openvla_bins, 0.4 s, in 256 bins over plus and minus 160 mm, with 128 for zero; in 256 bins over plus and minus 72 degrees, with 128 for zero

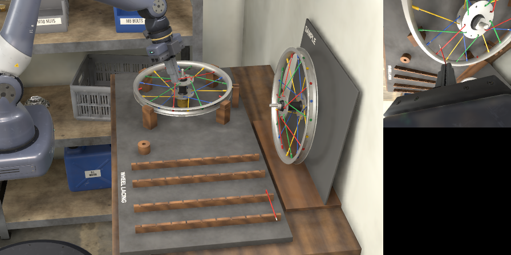R -48 -149 1745, 29 88 38, 61 -48 63, 1. Base. Camera 1036, 0 -83 -56

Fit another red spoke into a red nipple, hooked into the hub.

95 101 189 107 69 103 1 128 128 128
